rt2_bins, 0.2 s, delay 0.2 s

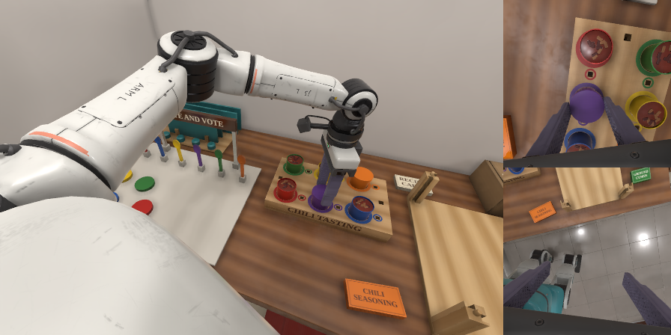R 299 -250 386, 0 0 -100, 0 -100 0, 128. L 548 176 87, 0 0 -100, 77 63 0, 59. Base. Head 43 42. Camera 131 56 527, 54 50 -67, 68 -74 0

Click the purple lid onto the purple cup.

0 128 128 128 128 128 128 0 128 128 123 128 128 128 157 128 128 128 128 128
